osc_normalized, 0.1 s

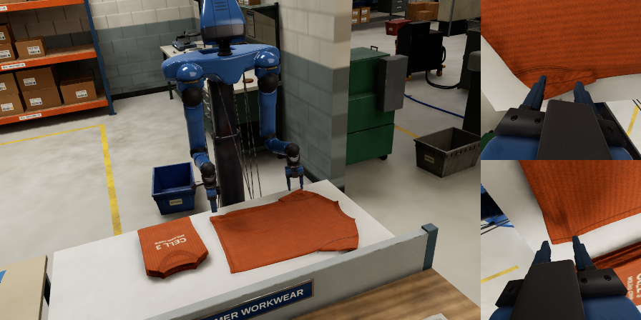R 335 -234 876, 6 2 -100, 97 -23 6, 45. L 363 227 885, 8 2 -100, -33 -94 -5, 57. Base. Camera 2067 -625 2022, -85 27 -45, 34 94 -8

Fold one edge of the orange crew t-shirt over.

[-0.012, -0.006, -0.018, -0.003, 0.023, 0.044, 0.05, -0.036, 0.001, -0.031, -0.013, 0.018, 0.112, -0.21, 0.000, 0.000, 0.000]
